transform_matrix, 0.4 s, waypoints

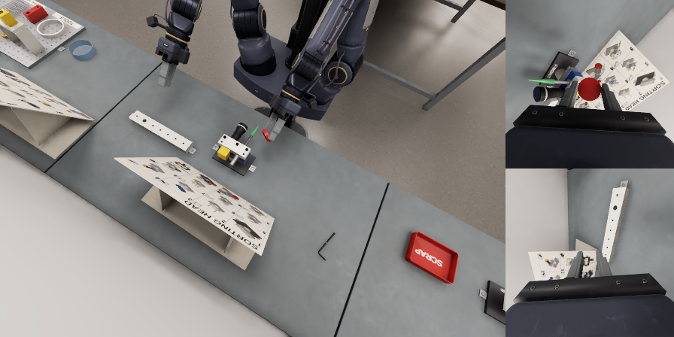R 494 -259 1063, 71 0 -70, -69 -18 -70, 24. L 444 102 1012, 75 -3 -66, 56 56 61, 44. Base. Camera 838 204 1648, -37 -13 -92, -50 86 9
right matrix: 0.130 -0.689 0.714 0.494 -0.983 -0.181 0.004 -0.259 0.127 -0.702 -0.701 1.063; gripper: 0.024
left matrix: -0.351 0.559 0.751 0.444 0.826 0.563 -0.033 0.102 -0.442 0.609 -0.659 1.012; gripper: 0.044
base: 0.000 0.000 0.000

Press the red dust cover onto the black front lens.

right matrix: 0.130 -0.688 0.714 0.493 -0.983 -0.182 0.004 -0.260 0.127 -0.703 -0.700 1.063
left matrix: -0.580 0.182 0.794 0.375 0.282 0.959 -0.014 0.024 -0.764 0.216 -0.608 0.964; gripper: 0.034
